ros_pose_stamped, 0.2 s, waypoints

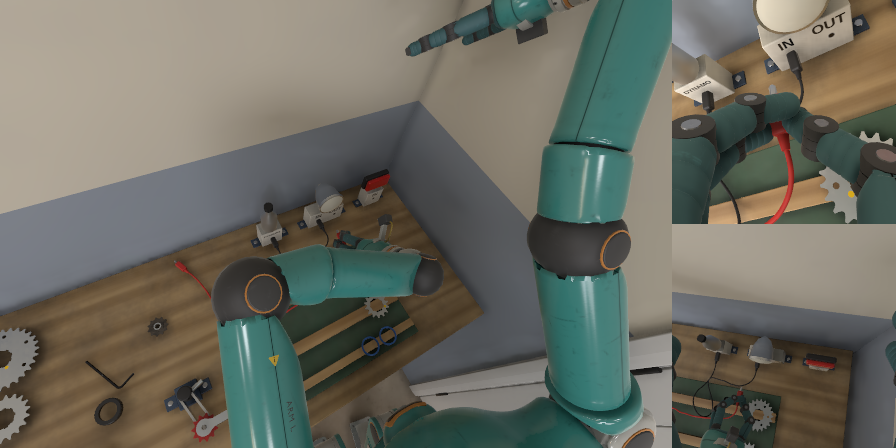R 647 -157 528, 60 29 -75, 36 -93 -8, 126, tips 0 -75 146, 12 74 147, -12 74 147. L 540 -26 130, 73 19 -66, -13 -90 -41, 0, tips 0 8 144, 12 1 141, -12 -13 147. Camera 258 215 771, 43 -31 -85, -35 -92 16
right_pose: {position: {x: 0.6469, y: -0.1566, z: 0.5277}, orientation: {x: -0.921, y: -0.156, z: -0.342, w: 0.100}}
right_gripper: {position: 0.1261}
right_thumb: {thumb_x: 0.0000, thumb_y: -0.0749, thumb_z: 0.1456}
right_index: {index_x: 0.0115, index_y: 0.0736, index_z: 0.1467}
right_middle: {middle_x: -0.0115, middle_y: 0.0736, middle_z: 0.1467}
left_pose: {position: {x: 0.5397, y: -0.0265, z: 0.1303}, orientation: {x: -0.899, y: 0.142, z: -0.379, w: 0.166}}
left_gripper: {position: 0.0000}
left_thumb: {thumb_x: 0.0000, thumb_y: 0.0076, thumb_z: 0.1439}
left_index: {index_x: 0.0115, index_y: 0.0010, index_z: 0.1415}
left_middle: {middle_x: -0.0115, middle_y: -0.0134, middle_z: 0.1469}

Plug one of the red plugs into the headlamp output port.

right_pose: {position: {x: 0.6470, y: -0.1564, z: 0.5277}, orientation: {x: -0.921, y: -0.156, z: -0.342, w: 0.100}}
left_pose: {position: {x: 0.5717, y: -0.0501, z: 0.0943}, orientation: {x: -0.898, y: 0.138, z: -0.384, w: 0.164}}
left_thumb: {thumb_x: 0.0000, thumb_y: -0.0154, thumb_z: 0.1299}
left_index: {index_x: 0.0115, index_y: 0.0110, index_z: 0.1355}
left_middle: {middle_x: -0.0115, middle_y: 0.0167, middle_z: 0.1309}
